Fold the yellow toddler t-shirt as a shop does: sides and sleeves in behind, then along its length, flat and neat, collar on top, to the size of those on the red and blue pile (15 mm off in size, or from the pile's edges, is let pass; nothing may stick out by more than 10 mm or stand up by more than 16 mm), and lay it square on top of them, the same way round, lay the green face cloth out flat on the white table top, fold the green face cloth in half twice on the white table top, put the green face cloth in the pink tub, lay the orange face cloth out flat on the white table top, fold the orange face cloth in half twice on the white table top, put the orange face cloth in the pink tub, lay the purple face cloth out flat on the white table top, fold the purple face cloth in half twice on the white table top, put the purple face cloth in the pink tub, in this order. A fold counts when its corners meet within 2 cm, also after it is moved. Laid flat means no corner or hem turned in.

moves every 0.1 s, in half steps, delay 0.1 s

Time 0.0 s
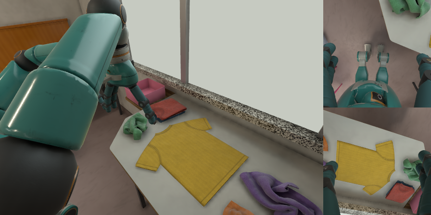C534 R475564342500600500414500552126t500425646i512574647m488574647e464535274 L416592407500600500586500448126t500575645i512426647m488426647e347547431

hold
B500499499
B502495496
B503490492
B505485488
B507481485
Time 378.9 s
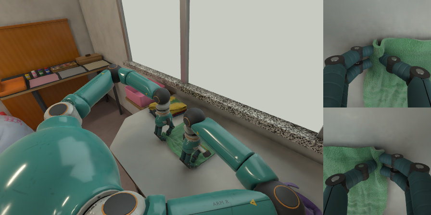C534 R521645360500600500422500438001t500491642i512510644m488509645e555595293 L494645401500600500582500557004t500510642i512489645m488489645e436575445

hold
Rm500497500 Lt500496499i500505499m500505499
Rt500503499
Rt500504499i500497499m500497499
Rm500497499 Lt500495498i500505498m500505498
hold
Rt500504499m500496499
hold
R500498500i500496499
R500490500t500505498 L500492500
R502482502m500495498 L502484502
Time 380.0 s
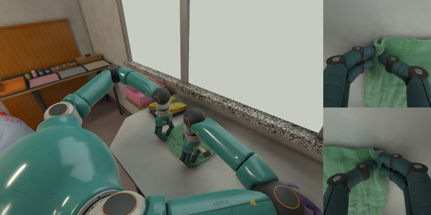C534 R521645360500600501422500438000t500492643i512509645m488509645e555595293 L494645401500600500582500557002t500509643i512490645m488490646e436575445

R504476503i500496499 L504476503e499480496
R505472503500500502500 L505472503498500502500
R507470505 L507468505
R511468508498502502500e498476508 L511466508
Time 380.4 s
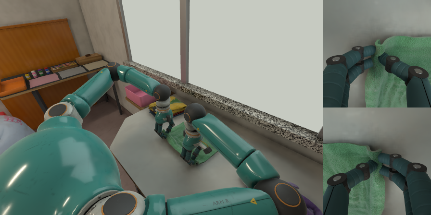C534 R522640361499600500422500438000t500492643i512508645m488508645e555593294 L494641402499600499582501557002t500509643i512490645m488490646e435572445

R514466511 L514466511500498502500
R520464514 L518466512
R523466517500500502500 L524468515
R529468520e498474508 L529466520500500502500
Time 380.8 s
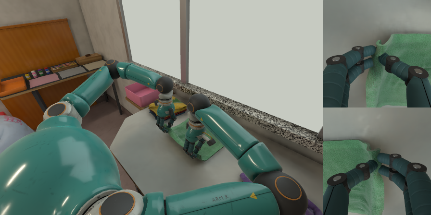C534 R525633363499600499421498438000t500492643i512508645m488508645e554589296 L497633404498600499581502558002t500509643i512490645m488490646e436568444

R532470523500502502500e495462513 L532470525498500502500
R536472525498502502500e495468517 L536472525498498502500
R539476530e495486524 L539478528
R543484531500502502500e495494524 L541484531
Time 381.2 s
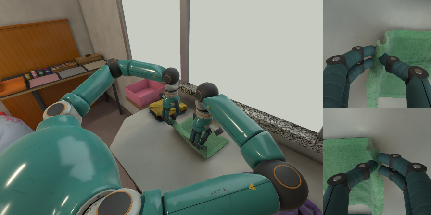C534 R532626368497600498421496439000t500492643i512508645m488508645e554582298 L504626409497600497581504559002t500509643i512490645m488490646e439566441

R545490531500502502500e494484519 L543490531500500502500
R543492531e492474521 L545492531500498502500
R543502531498500500500 L543504531e530510482
R542508533500502502500 L541508531500498502500
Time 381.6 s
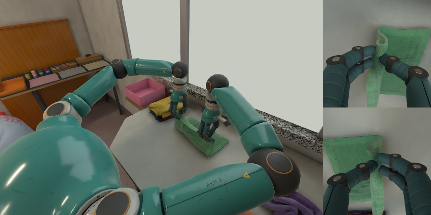C534 R541623375496600497420495440000t500492643i512508645m488508645e552579303 L513624416495600496580506559002t500509643i512490645m488490646e445567438

R541516529 L539516530
R540514526500502500500 L538514526498500500500
R534522523 L532524523
R530526522498500502500 L528526522500498500500
